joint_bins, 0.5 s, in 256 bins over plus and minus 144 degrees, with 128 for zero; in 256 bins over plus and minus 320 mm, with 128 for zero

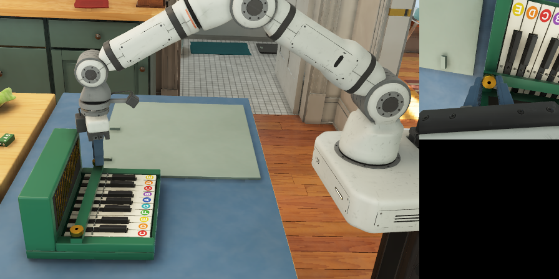R joints 1 52 68 0 60 169, 738 -13 960, 0 1 -100, -17 99 1, 24. Torso joints 551. Camera 647 1046 1571, -15 -87 -47, -99 14 5

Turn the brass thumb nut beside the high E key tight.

128 128 128 128 128 128 90 128
